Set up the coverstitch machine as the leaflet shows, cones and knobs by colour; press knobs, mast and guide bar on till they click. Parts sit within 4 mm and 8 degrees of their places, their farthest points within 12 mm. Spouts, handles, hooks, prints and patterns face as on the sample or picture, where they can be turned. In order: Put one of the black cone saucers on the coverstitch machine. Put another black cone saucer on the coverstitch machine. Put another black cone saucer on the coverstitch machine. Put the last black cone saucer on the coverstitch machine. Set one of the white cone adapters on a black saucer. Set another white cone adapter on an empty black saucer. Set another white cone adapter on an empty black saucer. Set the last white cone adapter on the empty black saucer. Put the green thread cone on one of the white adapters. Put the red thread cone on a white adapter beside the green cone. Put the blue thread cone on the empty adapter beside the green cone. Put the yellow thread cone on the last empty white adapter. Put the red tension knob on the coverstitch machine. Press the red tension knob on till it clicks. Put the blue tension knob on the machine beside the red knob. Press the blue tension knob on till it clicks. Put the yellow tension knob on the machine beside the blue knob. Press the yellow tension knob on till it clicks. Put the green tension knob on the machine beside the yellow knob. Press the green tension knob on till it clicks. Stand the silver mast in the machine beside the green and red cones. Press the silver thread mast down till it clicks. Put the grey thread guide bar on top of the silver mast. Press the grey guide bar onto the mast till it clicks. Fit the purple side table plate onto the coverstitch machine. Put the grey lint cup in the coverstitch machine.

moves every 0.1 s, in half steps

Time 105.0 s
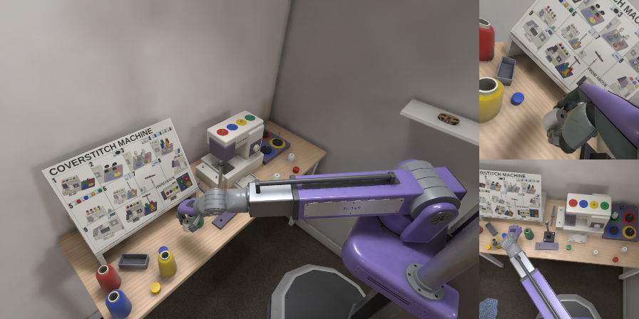C542 R464696384500600500419500559031t515524621i524570623m506569622r492529570l484531560e514643368

R516416589t501511498m500495499r500499496
R517422593t501511497i499493499r500499496l500500498
R519426595r500500496
R520430596502502499500
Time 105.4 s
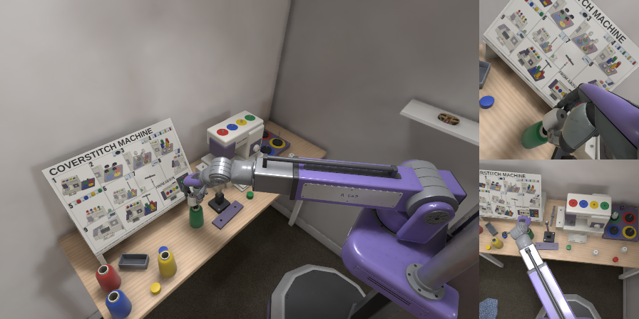C542 R468681402500600500419500559030t515524621i524570623m506569623r492528566l484531557e517630383

R519432599r500500497
R521434601
R522434602
R525436600
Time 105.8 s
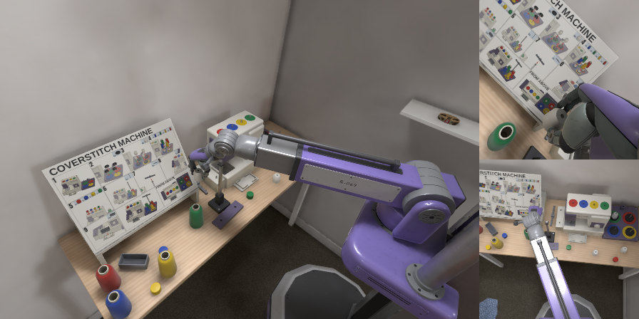C542 R471668421500600500420500559030t515524621i524570623m506569623r492528565l483531557e519620398

R531438601
R538438600501502502500
R545442599
R552446599
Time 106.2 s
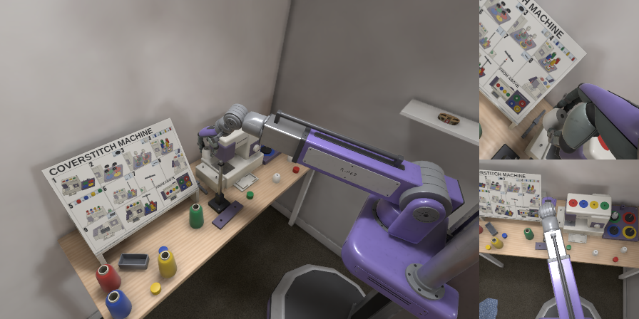C542 R478657441500600500420500560030t515524621i524570623m506569623r492528565l483531556e525610414

R558452597500500500500
R564458595
R567462595
R568470597
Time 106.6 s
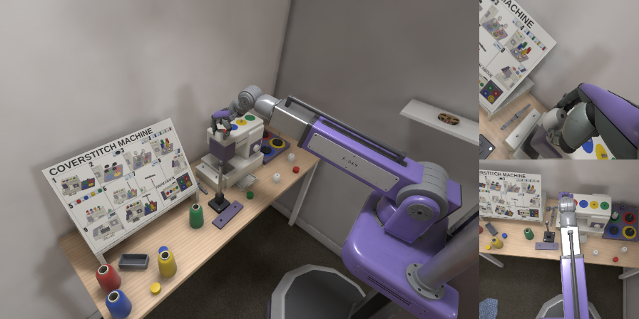C542 R490649459500600500420500560030t515524621i524570623m506569623r492528565l483531556e534603430

R569476598
R568480599
R569484601
R569488601500498500500
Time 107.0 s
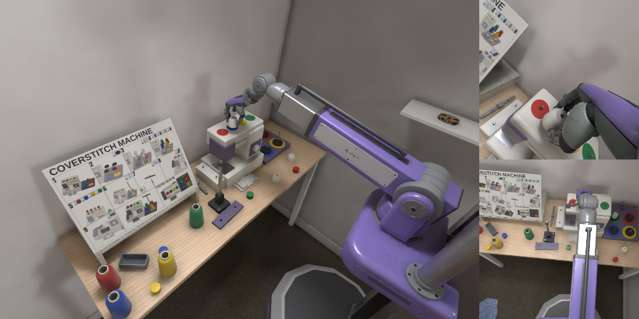C542 R503646479500600500420500560030t515524621i524570623m506569623r492528565l483531556e544600446

R571492600
R571492600
R568494599
R568498599
